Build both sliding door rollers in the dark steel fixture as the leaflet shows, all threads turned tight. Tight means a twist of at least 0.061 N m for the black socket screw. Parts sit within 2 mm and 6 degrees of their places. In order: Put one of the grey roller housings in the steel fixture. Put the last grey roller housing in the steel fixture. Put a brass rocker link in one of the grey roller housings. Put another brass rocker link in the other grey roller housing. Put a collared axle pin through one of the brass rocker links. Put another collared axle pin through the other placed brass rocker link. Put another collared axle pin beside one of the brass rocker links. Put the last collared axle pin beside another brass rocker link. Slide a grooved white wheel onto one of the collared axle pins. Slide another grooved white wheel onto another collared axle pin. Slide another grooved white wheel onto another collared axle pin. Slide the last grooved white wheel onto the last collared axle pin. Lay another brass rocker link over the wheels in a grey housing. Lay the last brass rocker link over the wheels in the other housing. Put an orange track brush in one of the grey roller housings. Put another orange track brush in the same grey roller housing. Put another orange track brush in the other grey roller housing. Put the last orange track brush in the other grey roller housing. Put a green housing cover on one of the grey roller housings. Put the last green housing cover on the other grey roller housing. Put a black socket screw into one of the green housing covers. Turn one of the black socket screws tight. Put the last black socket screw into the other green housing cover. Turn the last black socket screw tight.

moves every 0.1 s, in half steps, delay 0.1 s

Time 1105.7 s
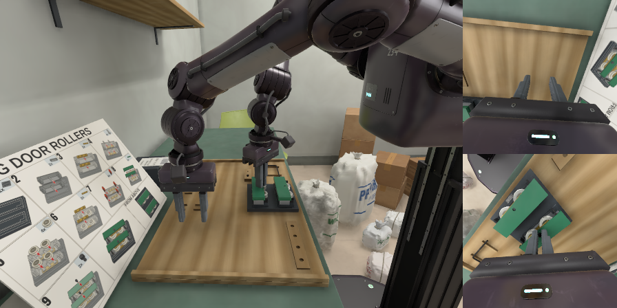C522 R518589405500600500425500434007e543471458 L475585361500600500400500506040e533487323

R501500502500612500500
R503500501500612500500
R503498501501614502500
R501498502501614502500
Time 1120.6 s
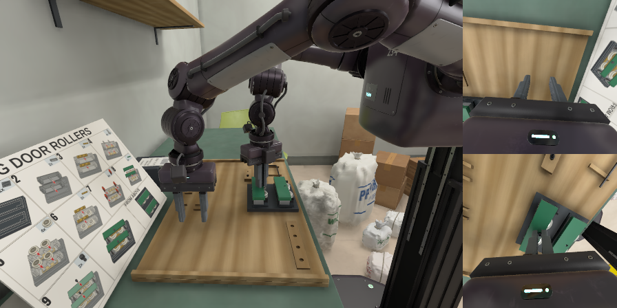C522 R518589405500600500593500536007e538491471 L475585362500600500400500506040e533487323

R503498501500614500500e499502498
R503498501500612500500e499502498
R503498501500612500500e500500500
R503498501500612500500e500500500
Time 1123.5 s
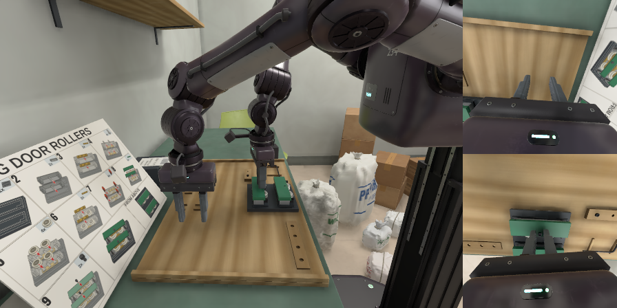C522 R518589405500600501481500598015e543472459 L475585361500600500400500506040e533487323

R501498502498386501500e499500498
R501498502500386500500e498502497
R503500501500388500500e497506499
R503500501500388500500e499504498
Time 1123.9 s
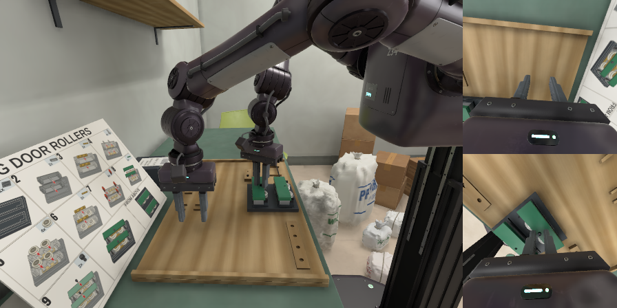C522 R518589405500600500412500548015e543471458 L475585362500600500400500506040e533487323

R503498501500386500500e499502498
R503498501500386500500e497504499
R503498501499388498500e497504499
R501498502499388498500e500500496
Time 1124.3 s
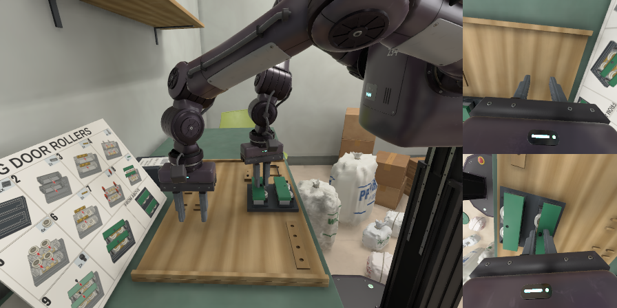C522 R518589405500600500407500464015e543471458 L475585361500600500400500506040e533487323

R501498502500386500500
R503498501500394500485
R503498501500436500500
R502500503500480500500
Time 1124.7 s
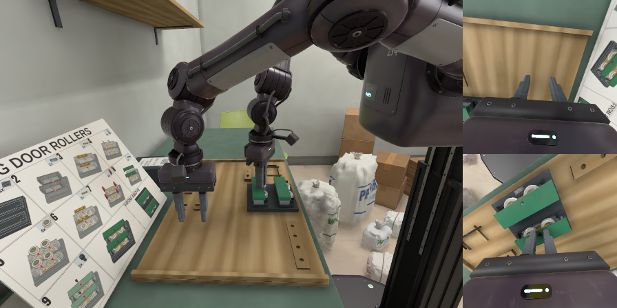C522 R518589405500600500461500408015e545468455 L475585361500600500400500506040e533487323

hold
R501498502498500501500
hold
hold
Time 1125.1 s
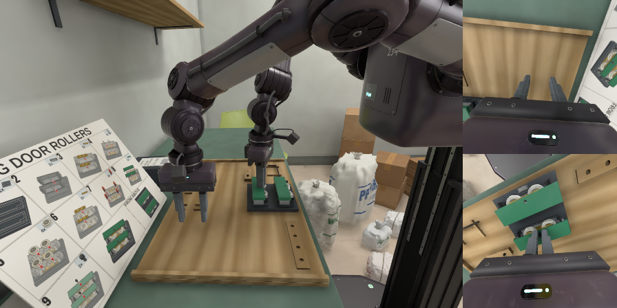C522 R518589405500600500464500407008e545467455 L475585361500600500400500506040e533487323

hold
R501498502500548500500
R501498502500598500500
R503498501500612500500
R503498501500612500500
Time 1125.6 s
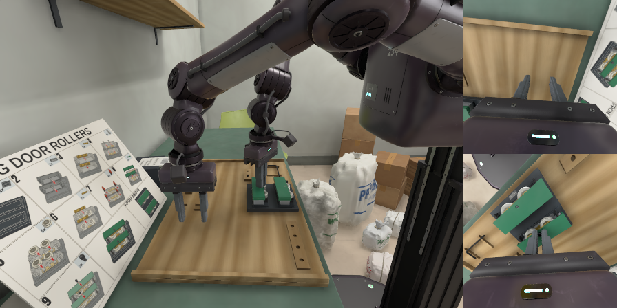C522 R518589405500600500433500426008e544470458 L475585361500600500400500506040e533487323

R501498502500612500500
R503498501500612500500
R503498501501614502500
R503500501501614502500e491530515
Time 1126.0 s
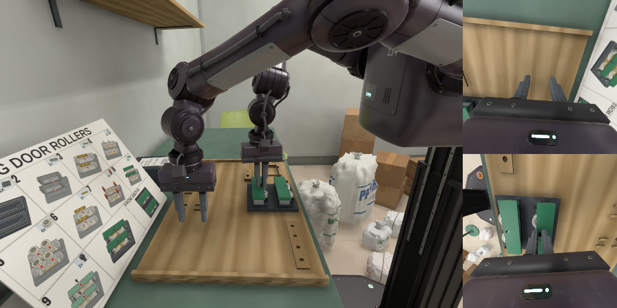C522 R518589405501600500400501504008e541478464 L475585361500600500400500506040e533487323

R501498502500612500500
R501498502500612500500
R503498501500614500500
R503498501500614500500e494530509
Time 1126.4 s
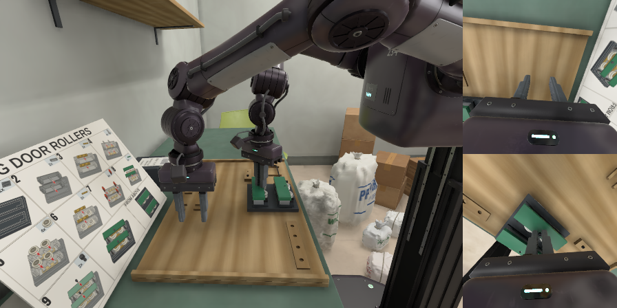C522 R518589405500600500439500579008e539485468 L475585361500600500400500506040e533487323

R503498501500612500500
R503498501501612502500
R503500501500612500500e497518502
R501500502500614500500e499504498
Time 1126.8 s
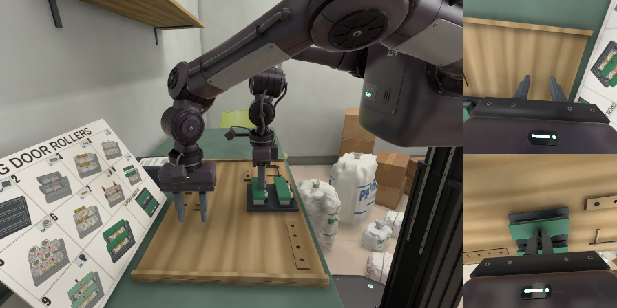C522 R518589405500600500521500598008e537491471 L475585361500600500400500506040e533487323

R501498502500614500500e500500496
R503498501500612500500e499504498
R503498501500612500500e499504498
R503498501500614500500e499504498
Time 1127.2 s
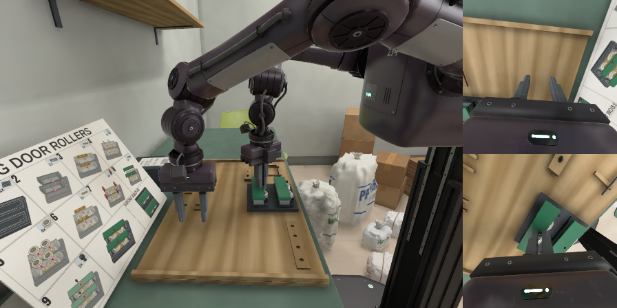C522 R518589405500600500589500546008e537492471 L475585361500600500400500506040e533487323

R503498501500614500500e500500496
R503498501500612500500e500498496
R501498502500612500500e499502498
R501500502500612500500e499504498
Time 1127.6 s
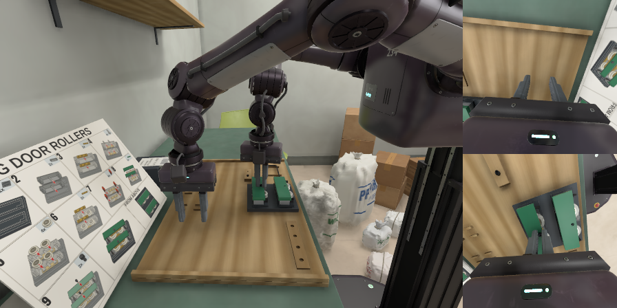C522 R518589405500600500592500461008e537492471 L475585362500600500400500506040e533487323

R501500502500614500500
R501498502500606500510e497524507
R501498502500564500507
R503500501500522500500
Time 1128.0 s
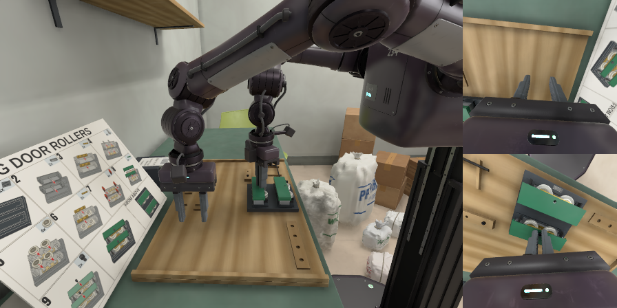C522 R518589405500600500532500405008e537495471 L475585361500600500400500506040e533487323

hold
hold
hold
hold
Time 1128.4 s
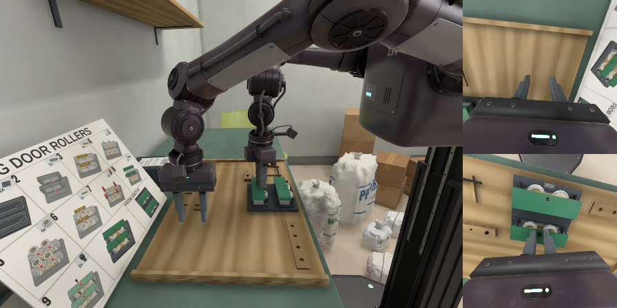C522 R518589405501600500522500403015e537495472 L475585362500600500400500506040e533487323

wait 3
R501498502498454501500
R501498502498408501500e503474493
R504498502500394500500
R503498501501392502500
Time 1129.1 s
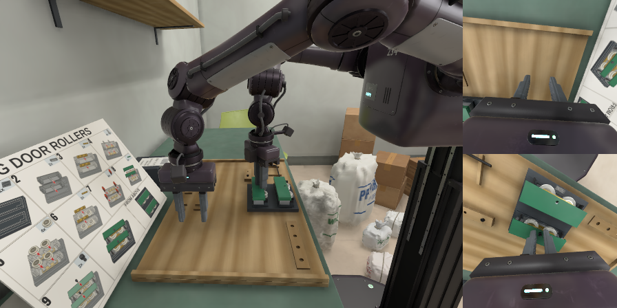C522 R518589405500600500554500416015e537493471 L475585362500600500400500506040e533487323

R503498501500392500500e503474486
R501498502500392500500
R501498502500392500500e505472485
R503500501500392500500
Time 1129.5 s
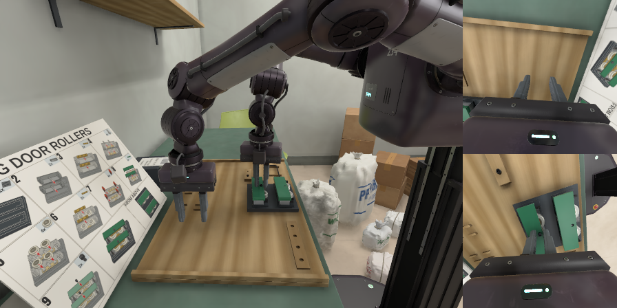C522 R518589405500600500599500484015e538486469 L475585361500600500400500506040e533487323

R503498501498394501500e507470481
R503498501498394501500
R501498502500392500500
R503498501500392500500e509472476
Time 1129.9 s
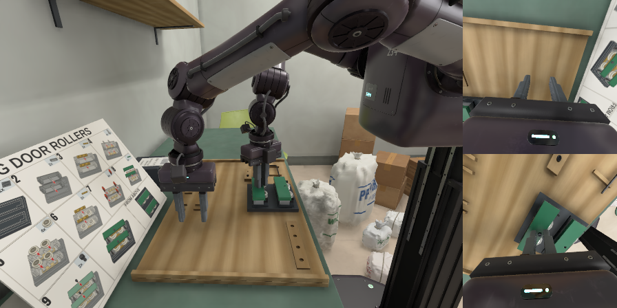C522 R518589405500600500578500562015e540479465 L475585361500600500400500506040e533487323

R501498502498392501500
R503498501500394500500
R503498501500394500500
R503498501498392501500e506488487
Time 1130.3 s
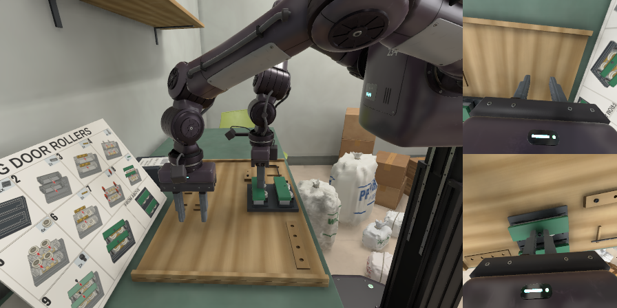C522 R518589405500600500507500600015e542473460 L475585361500600500400500506040e533487323

R501498502498392501500e501498497
R501498502500392500500e499502498
R501500502500392500500e498504497
R503500501500392500500e497504499
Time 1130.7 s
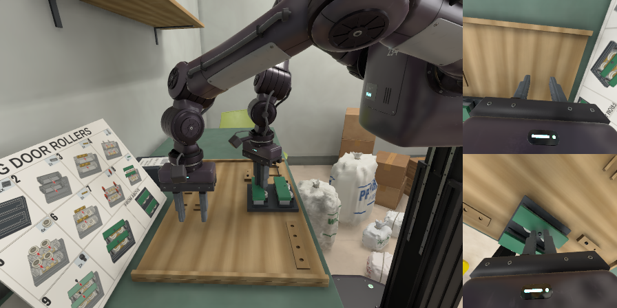C522 R518589405500600500431500572015e543471458 L475585361500600500400500506040e533487323

R503498501500394500500e498502501
R503498501500394500500e498502501
R501498502500392500500e498502501
R501498502500392500500e501498497
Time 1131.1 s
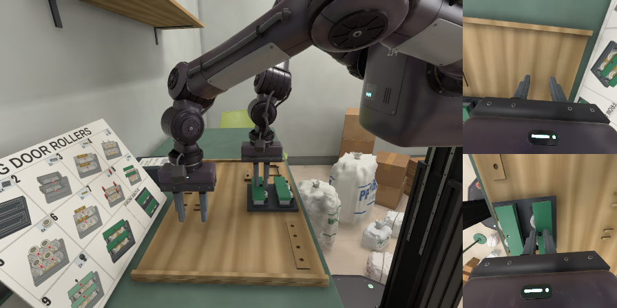C522 R518589405500600500400500497015e543471458 L475585361500600500400500506040e533487323

R501498502500394500500e501500497
R503498501500400500486
R504500502499438498500
R504500502500480500500
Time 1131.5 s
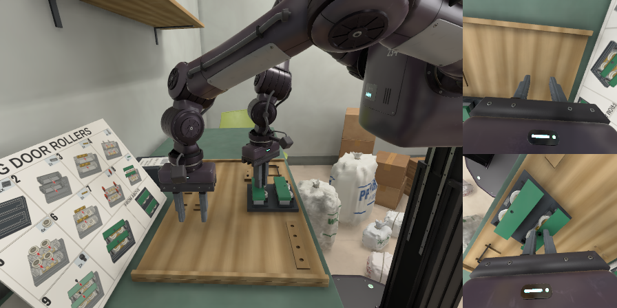C522 R518589405500600500433500426015e544470457 L475585361500600500400500506040e533487323

hold
hold
hold
hold
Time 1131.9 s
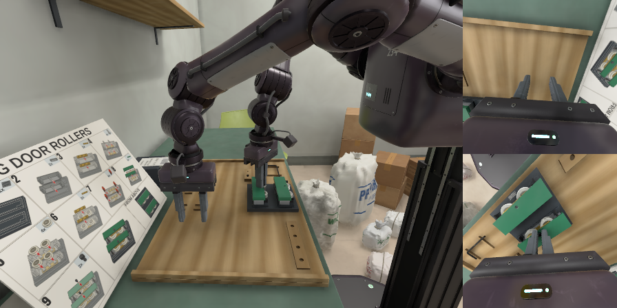C522 R518589405500600500440500420008e544469457 L475585361500600500400500506040e533487323

hold
R501498502500546500500
R501498502500592500500
R501498502500606500500
R503498501498606501500
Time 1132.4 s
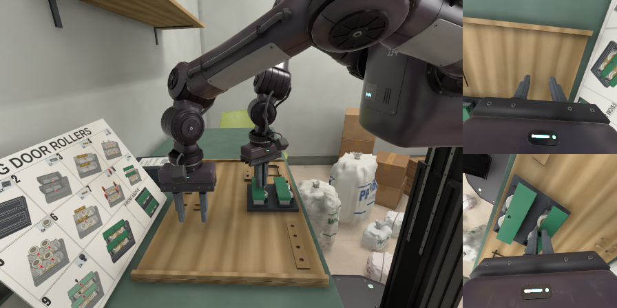C522 R518589405500600500411500454008e543472459 L475585361500600500400500506040e533487323

R503498501498608501500
R501498502500608500500
R503498501500606500500
R503498501500608500500
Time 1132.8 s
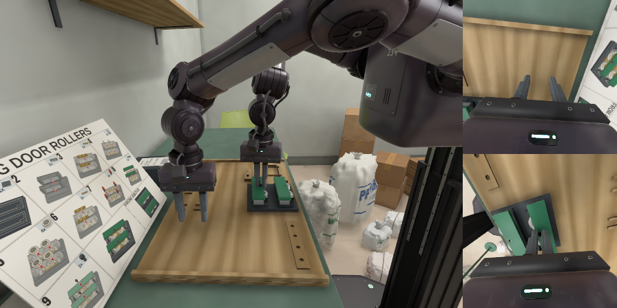C522 R518589405500600500406500535008e540479465 L475585362500600500400500506040e533487323

R501498502500608500500
R501498502500608500500e494526509
R503498501501606502500
R503498501501606502500
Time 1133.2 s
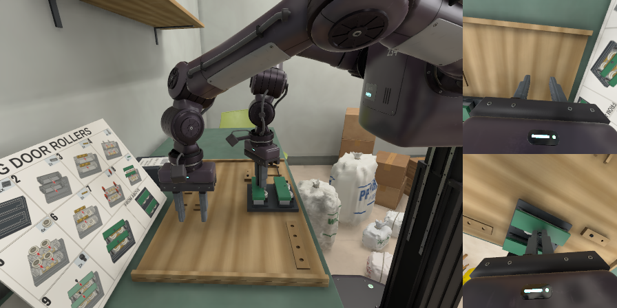C522 R518589405500600500463500593008e538486469 L475585362500600500400500506040e533487323

R503500501500608500500
R503498501500608500500e496522505
R501498502500608500500e499502498
R501498502500608500500e500500496
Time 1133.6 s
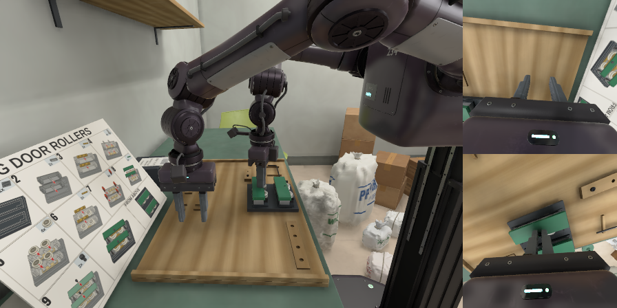C522 R518589405500600500544500590008e537492471 L475585362500600500400500506040e533487323

R503498501500606500500e500500496
R503500501500606500500
R503498501500608500500e499502498
R501498502500608500500e500498496
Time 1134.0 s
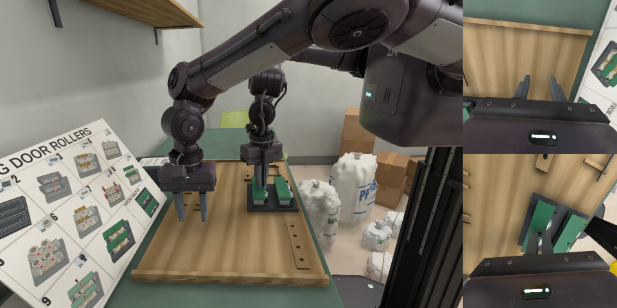C522 R518589405500600500596500528007e537493471 L475585362500600500400500506040e533487323

R501500502500608500500e500498496
R503500501500608500500e499504498
R500500500500608500500e500498500
R500500500500608500500e499504498
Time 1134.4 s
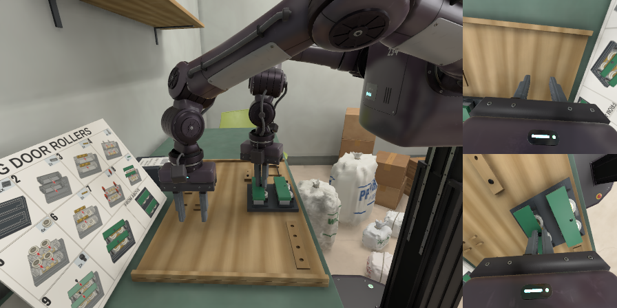C522 R518589405500600500586500448008e537492471 L475585361500600500400500506040e533487323

R501500502500608500500
R504500502500600500510
R504500502500562500507e498514501
hold
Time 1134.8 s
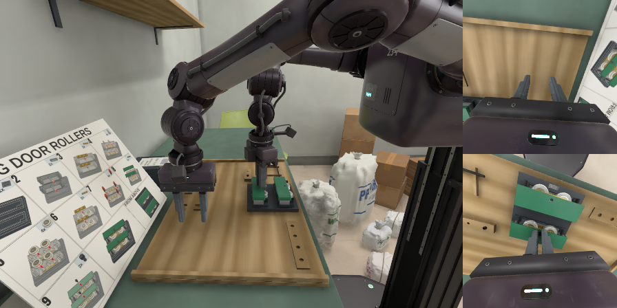C522 R518589405500600500526500403007e537495472 L475585361500600500400500506040e533487323

hold
R503498501500500500500
R501498502
hold
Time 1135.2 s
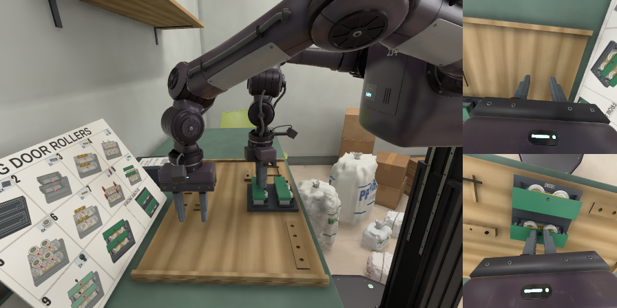C522 R518589405500600500523500403015e537495472 L475585361500600500400500506040e533487323

hold
hold
R504484502500496500500e502480496
R502470503500486500504e506462494
R501478509499462503500e507466500
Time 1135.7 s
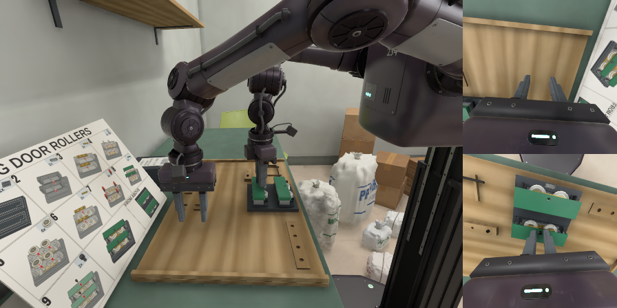C522 R518587406500600500525500403014e537493472 L475585362500600500400500506040e533487323

R500492514498440501500e508474505
R497498518500430500500
R497498518500428500500
R497498518500426500500
